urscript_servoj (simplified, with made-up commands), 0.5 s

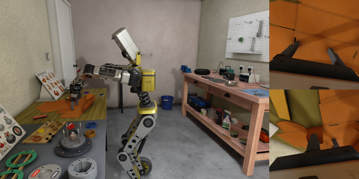R joints 91 27 -102 59 -66 57 -62, 622 -124 62, 23 42 -88, -97 9 -21, 0. L joints 103 7 -127 70 -74 57 -122, 552 45 16, 19 0 -98, 1 -100 0, 99. Torso joints 383. Base. Camera -22 1437 514, 4 -97 -24, -100 -4 -1
right: servoj([1.5921, 0.4793, -1.7840, 1.0374, -1.1587, 0.9865, -1.0889])
right: rq_move(255)
left: servoj([1.7981, 0.1176, -2.2120, 1.2281, -1.2882, 0.9931, -2.1227])
left: rq_move(25)
set_torso([0.383])
set_base([0.000, 0.000, 0.0000])

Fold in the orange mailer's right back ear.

right: servoj([1.5295, 0.2137, -1.8082, 0.7563, -1.1641, 1.0907, -1.1096])
left: servoj([1.7725, 0.1103, -2.2246, 1.2159, -1.2877, 0.9939, -2.1191])
left: rq_move(23)
set_torso([0.382])
